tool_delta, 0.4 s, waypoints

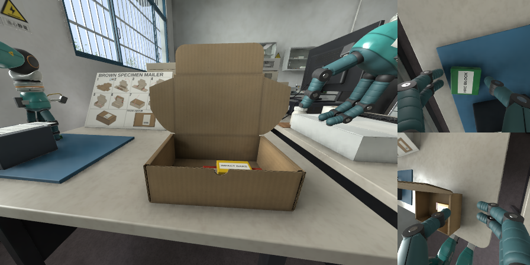R 248 40 272, -48 84 24, 88 48 5, 48, tips 0 -33 146, 12 33 147, -12 32 147. L -537 156 449, 1 100 1, 92 0 -40, 75, tips 0 47 145, 12 -45 146, -12 -46 147. Base. Head 7 18. Camera 184, 0 31 95, 100 0 0

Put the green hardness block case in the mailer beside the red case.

R500500500500500500501t500500500i500500500m500501500 L500500500500500500487t500493500i500507500m500507500 B500500500 E500500
